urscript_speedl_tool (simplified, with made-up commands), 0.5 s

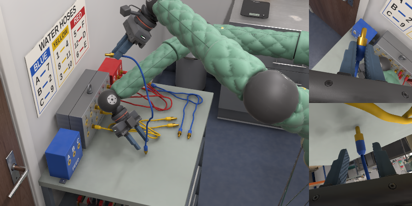R -43 1181 1202, 60 70 -39, 63 -11 77, 40. L -112 726 1137, -64 74 -17, -26 0 97, 15. Base. Camera 1238, 0 63 78, 100 -1 0

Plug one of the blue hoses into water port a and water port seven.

right: speedl(in_tool([-0.001, 0.001, 0.037, 0.00, 0.00, 0.00]), a=5)
right: rq_move(162)
left: speedl(in_tool([0.000, 0.000, 0.000, 0.00, 0.00, 0.00]), a=5)
left: rq_move(255)
set_base([0.000, 0.000, 0.000])
